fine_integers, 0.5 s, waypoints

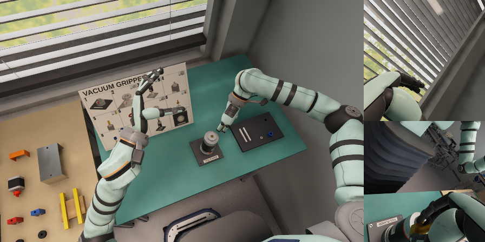R 440 -171 203, 0 0 -100, -53 85 0, 17, tips 14 23 104, 18 52 105, 3 53 105. L 447 44 540, 15 -98 12, -93 -18 -31, 81, tips 13 10 103, 18 -89 104, 3 -89 105. Base. Camera 182 134 953, 40 -19 -90, -35 -93 4
43980,-17060,20322,-8599,30155,39,1695,1358,2291,10374,1791,5178,10452,273,5313,10548,44721,4377,53957,10910,-12886,16252,8060,1269,1027,10333,1784,-8898,10428,341,-8947,10526,0,0,0

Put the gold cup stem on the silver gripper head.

43470,-12258,20110,-11964,29043,55,186,1162,3490,10074,1760,4517,10250,355,4706,10311,44698,4503,53955,10896,-12876,16256,8060,1268,1025,10334,1784,-8896,10429,341,-8945,10527,0,3,1
